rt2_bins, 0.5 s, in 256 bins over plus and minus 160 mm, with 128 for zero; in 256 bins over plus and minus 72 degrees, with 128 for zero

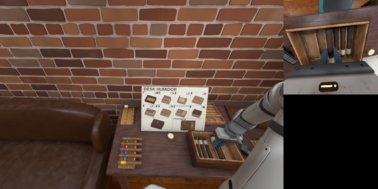R 437 -121 83, -3 14 -99, -21 97 14, 19. Base. Camera 6 175 707, 74 22 -64, 29 -96 0

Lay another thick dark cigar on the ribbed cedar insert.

0 128 129 102 128 128 128 226 128 128 128
